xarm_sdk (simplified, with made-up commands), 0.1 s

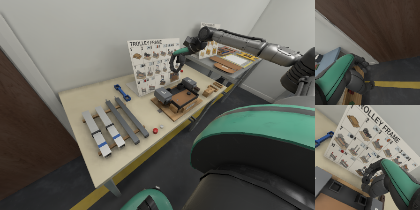R 506 -546 938, -4 -1 -100, 100 -1 -4, 18, tips 16 31 124, 24 63 125, 6 64 125, -10 43 56, -22 42 51. L 392 496 929, 0 0 -100, -90 -44 0, 31, tips 15 -24 125, 24 -70 125, 6 -70 125, -10 -40 66, -21 -39 60. Base. Head -42 34. Camera 170 -61 1199, 46 -55 -69, -65 -74 16
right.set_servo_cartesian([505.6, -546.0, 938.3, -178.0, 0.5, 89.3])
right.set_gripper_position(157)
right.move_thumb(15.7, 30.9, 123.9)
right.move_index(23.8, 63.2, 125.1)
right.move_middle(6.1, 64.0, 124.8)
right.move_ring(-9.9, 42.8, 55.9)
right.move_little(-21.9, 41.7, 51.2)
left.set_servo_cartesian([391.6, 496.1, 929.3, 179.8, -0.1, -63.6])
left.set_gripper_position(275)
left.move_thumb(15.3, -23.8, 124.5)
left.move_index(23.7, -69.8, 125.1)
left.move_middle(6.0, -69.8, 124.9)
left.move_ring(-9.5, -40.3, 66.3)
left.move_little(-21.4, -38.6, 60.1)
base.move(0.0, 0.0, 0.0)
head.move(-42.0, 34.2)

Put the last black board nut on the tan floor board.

right.set_servo_cartesian([473.2, -519.1, 959.1, -174.9, 2.8, 90.4])
right.set_gripper_position(26)
right.move_thumb(16.9, 43.5, 120.0)
right.move_index(22.6, 56.3, 123.1)
right.move_middle(5.8, 58.9, 122.8)
right.move_ring(-10.0, 43.0, 55.6)
right.move_little(-21.5, 41.7, 51.2)
left.set_servo_cartesian([391.3, 497.2, 928.9, 179.8, -0.1, -63.6])
left.set_gripper_position(273)
left.move_thumb(15.4, -23.5, 124.6)
left.move_index(23.7, -70.5, 124.8)
left.move_middle(6.4, -69.9, 124.9)
left.move_ring(-9.5, -40.3, 66.5)
left.move_little(-21.1, -38.6, 59.8)
